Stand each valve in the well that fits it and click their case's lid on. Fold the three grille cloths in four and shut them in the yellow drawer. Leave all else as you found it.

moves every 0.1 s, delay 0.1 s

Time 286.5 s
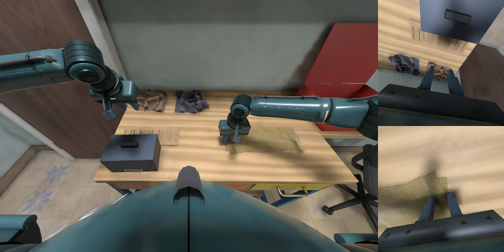C549 R546627338503600503400503499030e603548298 L449579340499591542400500498032e382528282 E500549

hold
R501503499
hold
R501503499499500499494
hold
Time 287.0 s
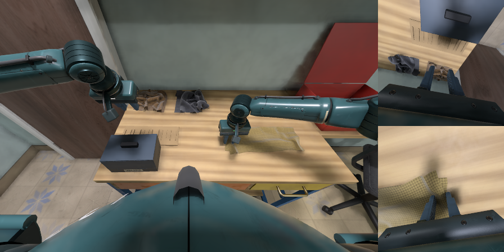C549 R546627338503600504400503499021e603548298 L449579340499591542400500498032e382528282 E500549

hold
R502503499500500500500
R502503499500500500495
hold
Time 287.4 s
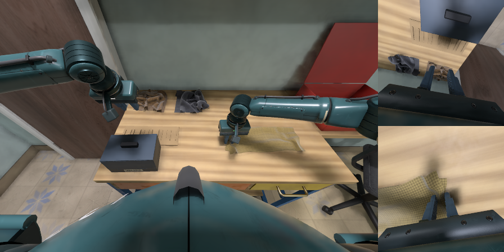C549 R546627338503600504400503499016e604548297 L449579340499591542400500498032e382528282 E500549

hold
hold
R501503499499500499495
hold
hold
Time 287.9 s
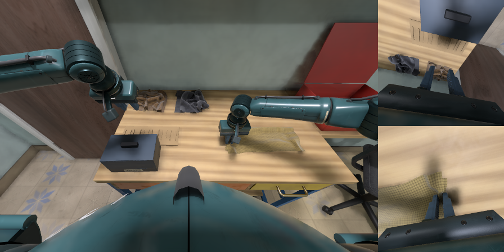C549 R546627338504600503400504499011e603548298 L449579340499591542400500498032e382528282 E500549

R501503500500500500500
R501503500500500500497
R501503499500500500497
R501503499499500500497
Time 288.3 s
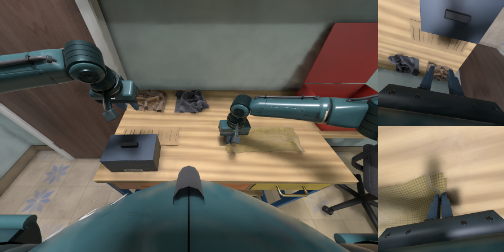C549 R546627338503600504400503499006e603548298 L449579340499591542400500498032e382528282 E500549

hold
R500503499500500500505
hold
R501503499500500500495
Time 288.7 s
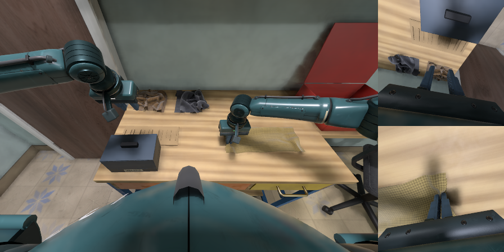C549 R546627338503600503400503499005e603548298 L449579340499591542400500498032e382528282 E500549

hold
hold
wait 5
R501500500
R501496500
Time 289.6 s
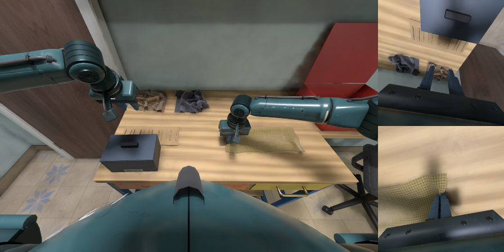C549 R546627338503600503400503499002e604548298 L449579340499591542400500498032e382528282 E500549

R502489500
R502483499
R503481500
R504482500
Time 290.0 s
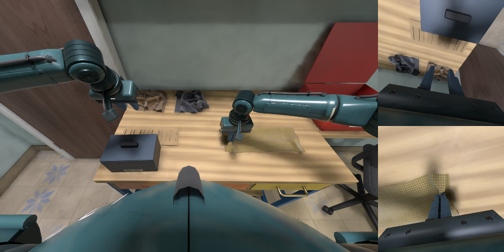C549 R547620338503600503400503499002e605545296 L449579340499591542400500498032e382528282 E500549

R504486500
R502491500
R501496500
hold
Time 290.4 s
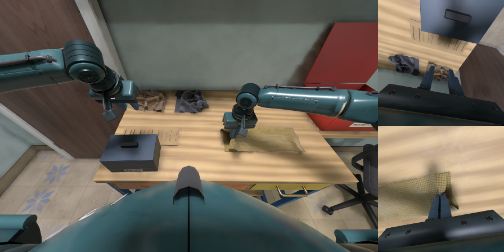C549 R548616338503600503400503499002e607543296 L449579340499591542400500498032e382528282 E500549

hold
R499501500
R499503500
R498507500
R498511500499500501500e496502503
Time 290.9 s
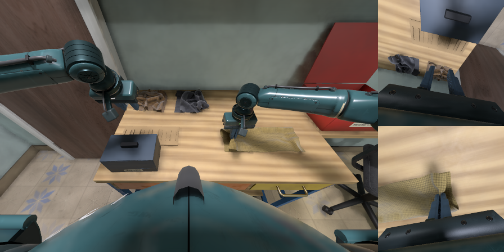C549 R548618338503600503400503499002e606544296 L449579340499591542400500498032e382528282 E500549

R497514500499500502500
R496515501
R497514500500500501500
R497512500500500502500
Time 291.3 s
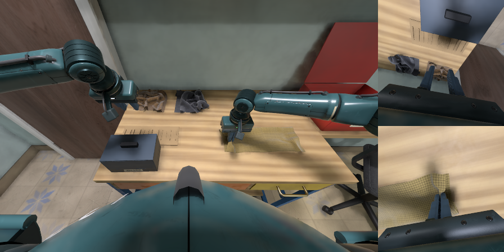C549 R546624338501600502400501499002e605546297 L449579340499591542400500498032e382528282 E500549

R498508500
R499504500
hold
hold
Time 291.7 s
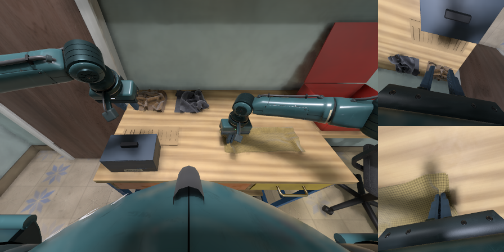C549 R546626338500600502400500499002e605547297 L449579340499591542400500498032e382528282 E500549

hold
hold
R500501500500500500510
R500501500500500500508
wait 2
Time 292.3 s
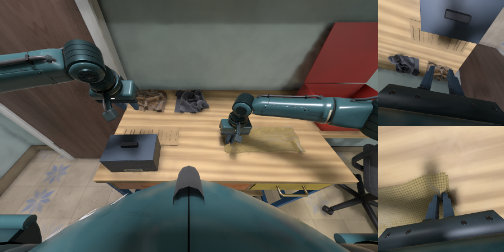C549 R546626338500600502400500499010e604547297 L449579340499591542400500498032e382528282 E500549

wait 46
R500500500500500500510
hold
hold
hold
R500500500500500500510
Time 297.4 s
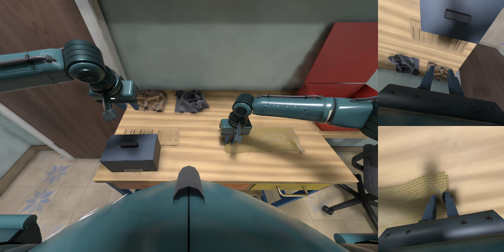C549 R546626338500600502400500499020e605547297 L449579340499591542400500498032e382528282 E500549

hold
hold
hold
R500500500500500500510
hold
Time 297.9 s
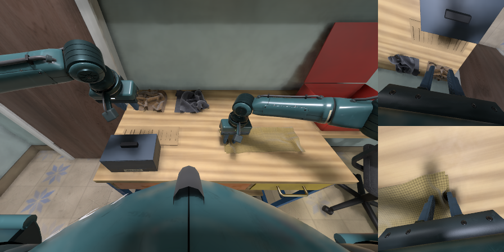C549 R546626338500600502400500499035e605547297 L449579340499591542400500498032e382528282 E500549

hold
hold
R500500500500500500510
hold
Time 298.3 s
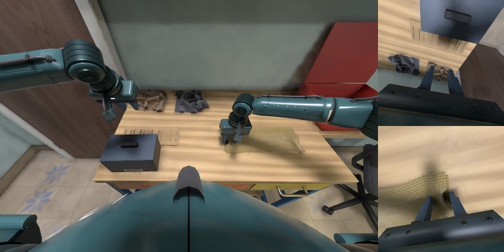C549 R546626338500600502400500499049e605547297 L449579340499591542400500498032e382528282 E500549

hold
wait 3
R501496500
R504493501
R507494502
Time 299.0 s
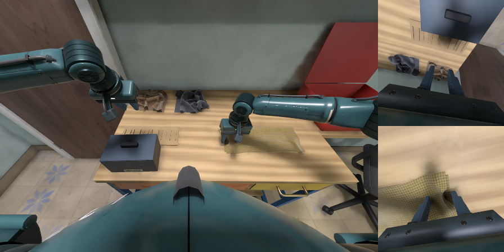C549 R546625338500600502400500499050e605547296 L449579340499591542400500498032e382528282 E500549

R508498502
hold
R502500501
hold
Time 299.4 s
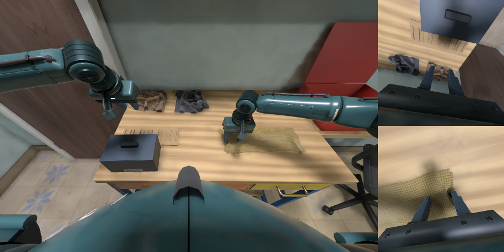C549 R549624338500600502400500499050e606546295 L449579340499591542400500498032e382528282 E500549

hold
R501503500500500499500
R503506500
R502509500
R501509500
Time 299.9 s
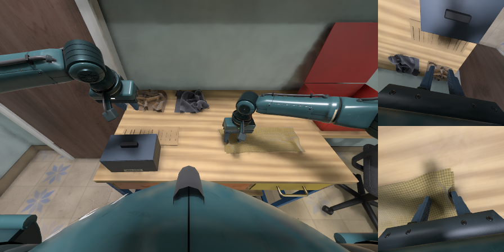C549 R549626339501600502400501499050e606547295 L449579340499591542400500498032e382528282 E500549

hold
hold
hold
R500504499500500499495
hold
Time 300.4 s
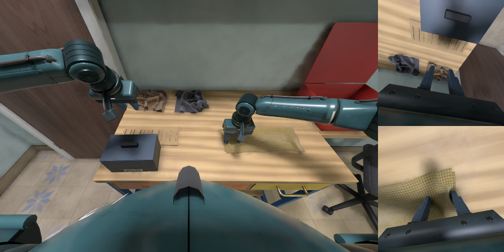C549 R549627339501600502400501499050e606548296 L449579340499591542400500498032e382528282 E500549

hold
hold
R502504500499500500496
hold
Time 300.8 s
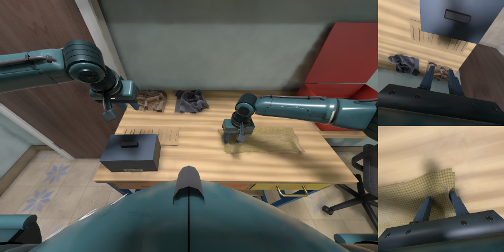C549 R549627339501600502400501499042e606548296 L449579340499591542400500498032e382528282 E500549

hold
hold
R501504499500500499496
hold
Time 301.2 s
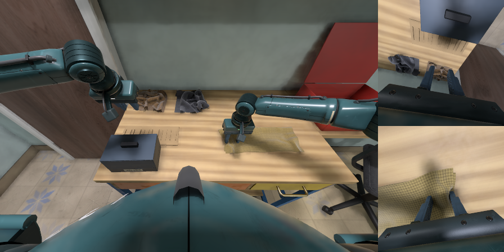C549 R549627339501600502400501499038e606548296 L449579340499591542400500498032e382528282 E500549

hold
hold
R501504499500500500496
hold
hold
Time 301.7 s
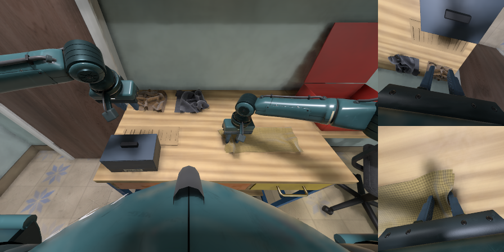C549 R549627339501600502400501499034e606548296 L449579340499591542400500498032e382528282 E500549

hold
R501504499500500499495
hold
hold
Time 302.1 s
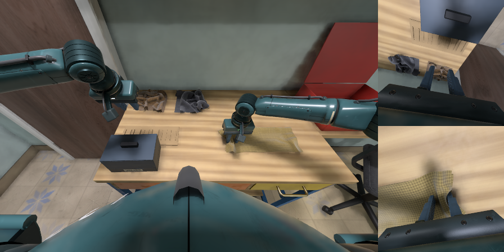C549 R549627339501600503400501499030e606548296 L449579340499591542400500498032e382528282 E500549

hold
R501504499499500500496
hold
hold
hold
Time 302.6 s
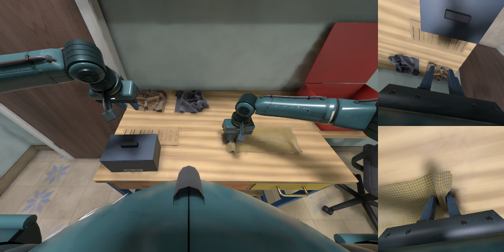C549 R549627339501600502400501499026e606548296 L449579340499591542400500498032e382528282 E500549

hold
hold
R501504500500501500494
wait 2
R501504499
R501504499500500500495
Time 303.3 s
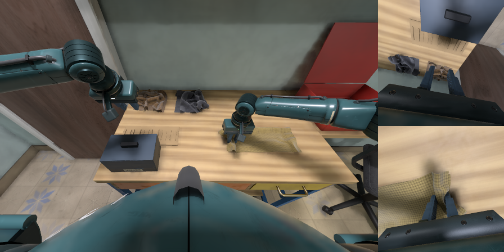C549 R549627339501600502400501499020e606548296 L449579340499591542400500498032e382528282 E500549

hold
hold
hold
R501504499499500499494
hold
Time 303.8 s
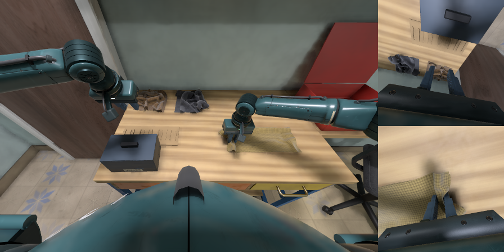C549 R549627339501600502400501499013e606548296 L449579340499591542400500498032e382528282 E500549

R501504499500500500500
hold
R501504499500500500493
hold
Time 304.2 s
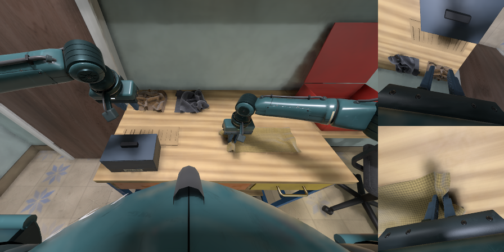C549 R549627339501600502400501499010e606548296 L449578340499591542400500498032e382528282 E500549

hold
hold
hold
R502504499499500500490
hold
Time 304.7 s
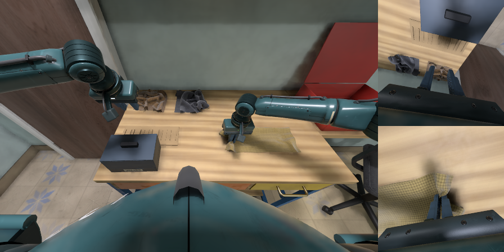C549 R549627339501600502400501499004e606548296 L449579340499591542400500498032e382528282 E500549

hold
R502504500500500499500
hold
hold
hold
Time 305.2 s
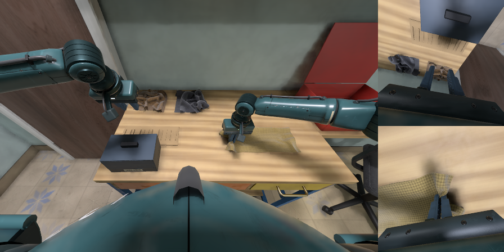C549 R549627339501600502400501499004e606548296 L449579340499591542400500498032e382528282 E500549

R503500499
R503496499
R502489500
R502483501
R503481500e503488499
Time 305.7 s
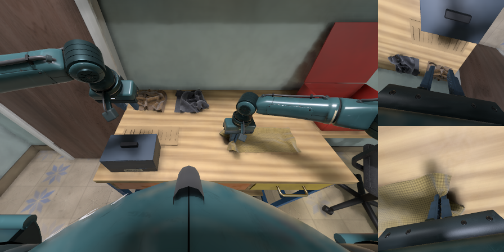C549 R550623338501600502400501499004e607546295 L449578340499591542400500498032e382528282 E500549

R504482500
R504486500
R503491500
R501495500
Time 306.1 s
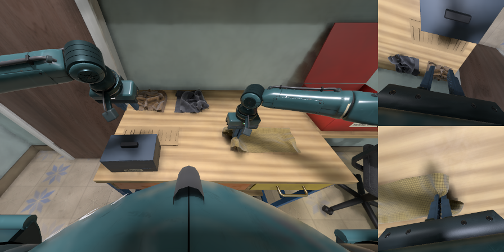C549 R551617338501600502400501499004e609542294 L449579340499591542400500498032e382528282 E500549

hold
hold
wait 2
R503498500500500501500
R506495500500500502500
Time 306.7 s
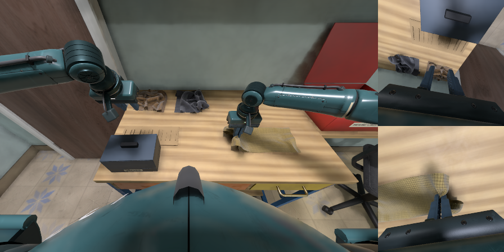C549 R552616338501600502400501499004e609542293 L449579340499591542400500498032e382528282 E500549

R511489500500500504500
R516484500500500505500
R520482501500500506500
R521483500499500507500
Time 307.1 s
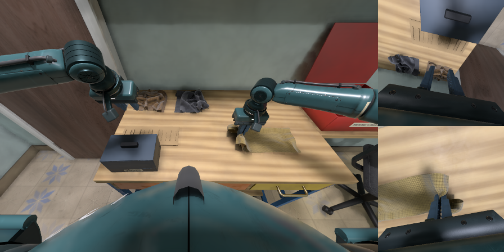C549 R557611338495600502400495499004e616540287 L449579340499591542400500498032e382528282 E500549

R522487500499500508500
R524490501500500509500
R526493502500500509500
R526493502500500509500
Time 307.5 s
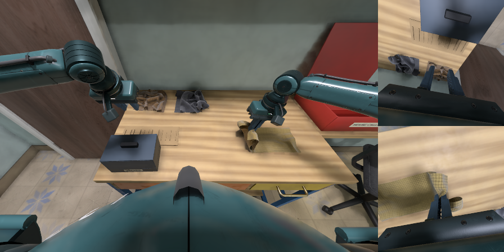C549 R568605339483598502402483499004e623540278 L449579340499591542400500498032e382528282 E500549

R526495501500500510500
R526497502500500510500
R526502502499500510500
R525506501499500511500
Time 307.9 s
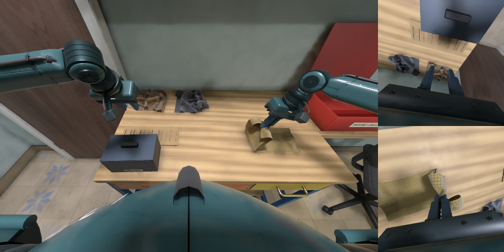C549 R579603340468595502405469499004e627541270 L449579340499591542400500498032e382528282 E500549

R525508501500500511500
R525508502500501511500
R524510502500501511500
R523512501500500510500e500504500
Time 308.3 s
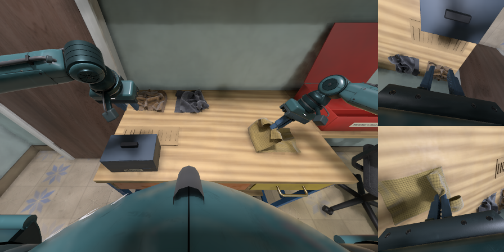C549 R590607340453588501412453500004e628544267 L449579340499591542400500498032e382528282 E500549

R521515501500500509500
R518518502500500509500
R517520501500500508500
R516518501500500507500
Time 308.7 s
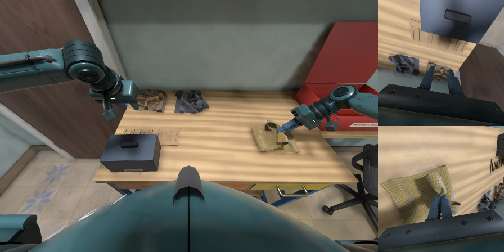C549 R599614341441581501419441499004e627547269 L449579340499591542400500498032e382528282 E500549

R512513501500500505500
R507508501500500503500
R503504500
hold
